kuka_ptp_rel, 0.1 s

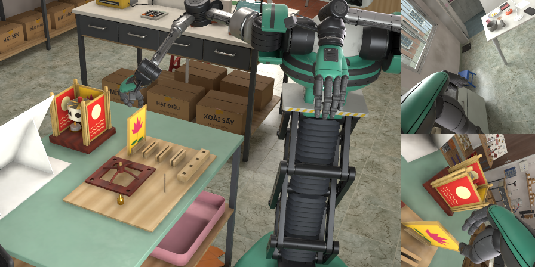R joints 85 131 -106 112 49 -95 88, 26 -659 196, -42 15 -90, -33 -94 0, 22, tips 15 29 124, 24 65 125, 6 65 125, -10 40 66, -22 39 59. L joints 117 7 -87 81 -101 89 -106, 488 -92 483, 0 0 -100, -100 0 0, 96, tips 15 12 123, 21 -106 124, 4 -106 125, -13 -107 122, -28 -104 102. Torso joints 362. Base. Camera 1679 -267 1056, -86 -8 -50, -11 99 3

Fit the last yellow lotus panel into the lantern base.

R: PTP_REL {A1 0.08, A2 -0.75, A3 -1.60, A4 -0.56, A5 -0.21, A6 0.89, A7 1.32}
R: GRIP(17.5)
R: SET_thumb({thumb_x -0.1, thumb_y 1.1, thumb_z 0.0})
R: SET_middle({middle_x 0.0, middle_y -1.0, middle_z 0.0})
L: PTP_REL {A1 0.01, A2 0.03, A3 0.01, A4 0.05, A5 0.00, A6 0.01, A7 0.02}
